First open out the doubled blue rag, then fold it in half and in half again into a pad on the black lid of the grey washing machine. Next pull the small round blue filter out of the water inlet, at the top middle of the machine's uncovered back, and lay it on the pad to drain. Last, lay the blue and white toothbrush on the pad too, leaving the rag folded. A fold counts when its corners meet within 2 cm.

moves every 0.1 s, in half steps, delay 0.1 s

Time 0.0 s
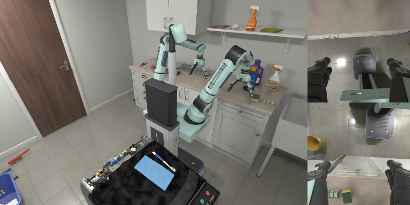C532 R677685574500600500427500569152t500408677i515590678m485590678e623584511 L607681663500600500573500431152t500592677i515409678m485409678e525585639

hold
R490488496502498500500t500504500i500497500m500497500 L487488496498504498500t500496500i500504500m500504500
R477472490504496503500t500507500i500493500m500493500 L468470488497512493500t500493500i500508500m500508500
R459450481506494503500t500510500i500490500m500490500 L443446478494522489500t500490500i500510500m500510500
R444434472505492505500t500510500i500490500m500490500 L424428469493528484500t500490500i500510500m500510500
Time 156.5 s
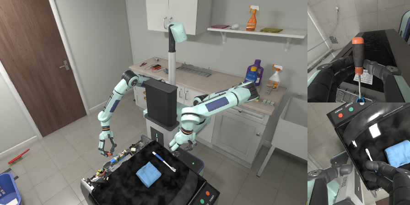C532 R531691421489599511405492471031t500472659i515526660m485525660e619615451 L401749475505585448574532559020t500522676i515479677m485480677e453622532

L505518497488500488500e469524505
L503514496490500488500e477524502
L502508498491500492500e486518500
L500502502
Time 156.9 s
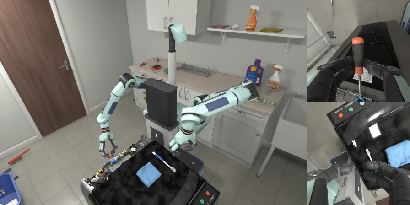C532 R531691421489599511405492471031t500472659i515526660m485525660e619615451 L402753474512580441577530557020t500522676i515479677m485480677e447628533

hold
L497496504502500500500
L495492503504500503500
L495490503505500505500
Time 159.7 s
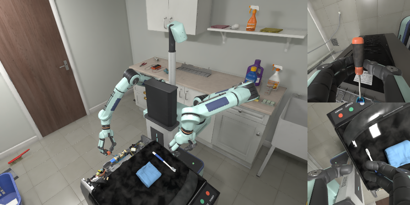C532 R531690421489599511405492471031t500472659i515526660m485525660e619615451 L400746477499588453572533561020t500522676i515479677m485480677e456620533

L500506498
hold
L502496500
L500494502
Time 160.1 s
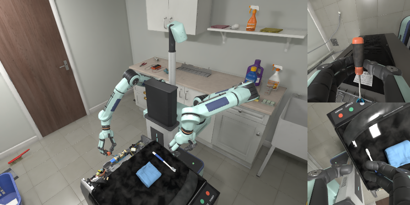C532 R531691421489599511405492471031t500472659i515526660m485525660e619615451 L400747477500588453572533561020t500522676i515479677m485480677e455621532

L498492502
L498494502
L498502502
L500508502
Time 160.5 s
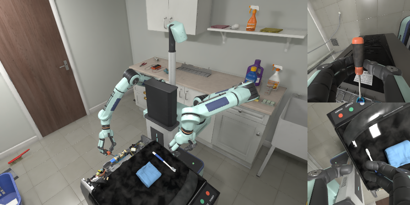C532 R531691421489599511405492471031t500472659i515526660m485525660e619615451 L399746477500588453572533561020t500522676i515479677m485480677e456620533

L502506498
hold
L502496500
L500494502
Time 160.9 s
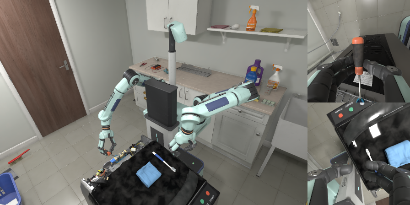C532 R531691421489599511405492471031t500472659i515526660m485525660e619615451 L399747477500588453572533561020t500522676i515479677m485480677e455620532

L498492502e507500495
L498494502e510502492
L498502502
L498508502
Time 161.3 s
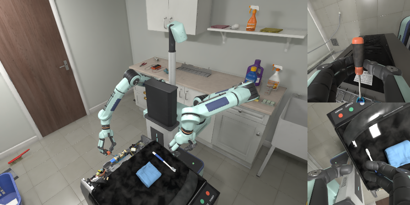C532 R531691421489599511405492471031t500472659i515526660m485525660e619615451 L399746477500588453572533561020t500522676i515479677m485480677e457620532

L500508500e493502503
L502500498e493496507
L502494500e497494508
L500492502
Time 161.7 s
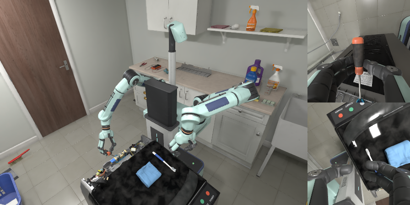C532 R531690421489599511405492471031t500472659i515526660m485525660e619615451 L399747477500588453572533561020t500522676i515479677m485480677e455621532

L498494502
L498496502e507502493
L498502502
L500508500
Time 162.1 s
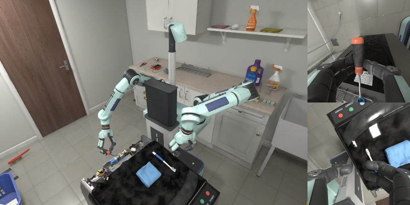C532 R531690421489599511405492471031t500472659i515526660m485525660e619615451 L399747478500588453572533561020t500522676i515479677m485480677e456620532

L500506500
L502500500e495496505
L502496500e499496504
L500492500e504498499
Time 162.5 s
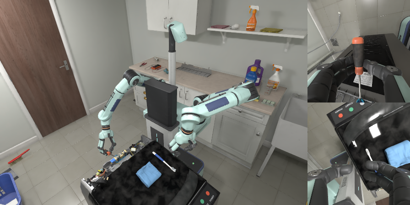C532 R531690421489599511405492471031t500472659i515526660m485525660e619615451 L399747477500588453572533561020t500522676i515479677m485480677e456621532

L498492502i500516495m500513496
hold
L498504502
L500510502
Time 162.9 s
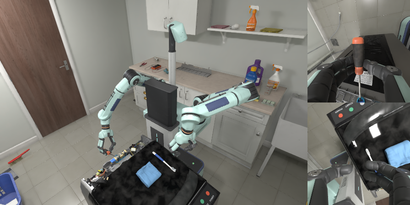C532 R531690421489599511405492471031t500472659i515526660m485525660e619615451 L399746478500588453572533561020t500522676i515479677m485480678e456620532

hold
hold
L500498500
hold
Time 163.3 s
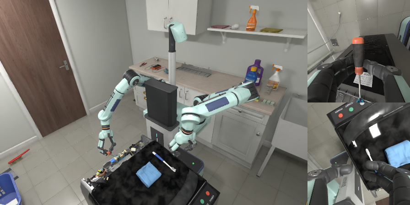C532 R531690421489599511405492471031t500472659i515526660m485525660e619615451 L399748478500588453572533561020t500522676i515479678m485480678e456621531

hold
L507500497
L511498494498500498500
L509496493
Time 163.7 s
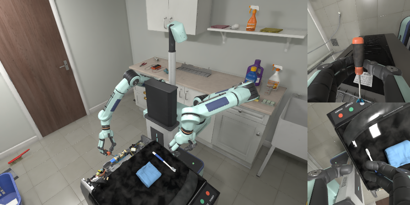C532 R531690421489599511405492471031t500472659i515526660m485525660e619615451 L399748477500588453572533561020t500522676i515479678m485480678e456621531

L502494498
L498492502
L495494503
L497502504
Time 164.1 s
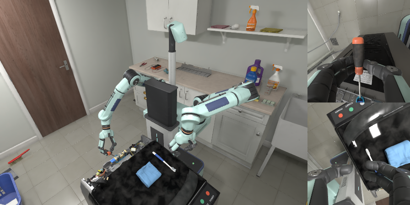C532 R531691421489599511405492471031t500472659i515526660m485525660e619615451 L400747477500588452572533561020t500522676i515479678m485480678e456620532

L500508502
L502508500
L502502498
L500496498
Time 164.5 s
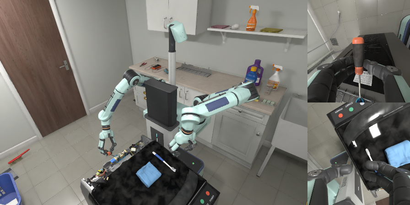C532 R531691421489599511405492471031t500472659i515526660m485525660e619615451 L400748477500588452572533561020t500522676i515479678m485480678e456621531

L500492500
L497492504
L497494504
L498502502
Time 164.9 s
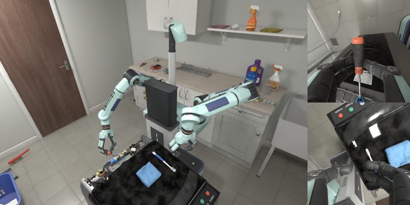C532 R531691421489599511405492471031t500472659i515526660m485525660e619615451 L400747477500588452572533561020t500522676i515479678m485480678e456620532

L500508500
hold
L502500498
L500496500
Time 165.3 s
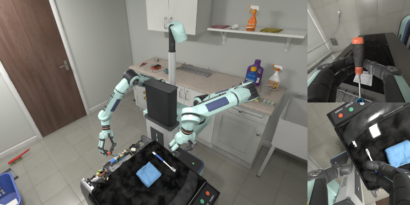C532 R531691421489599511405492471031t500472659i515526660m485525660e619615451 L400748477500588452572533561020t500522676i515479678m485480678e456621532

L500494500
L498492502
L497494504
L497502504
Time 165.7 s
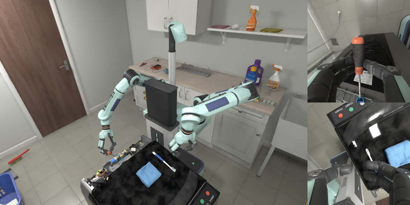C532 R531691421489599511405492471031t500472659i515526660m485525660e619615451 L399746477500588452572533561020t500522676i515479678m485480678e456620532

L500508502
L502506498
hold
L500496498
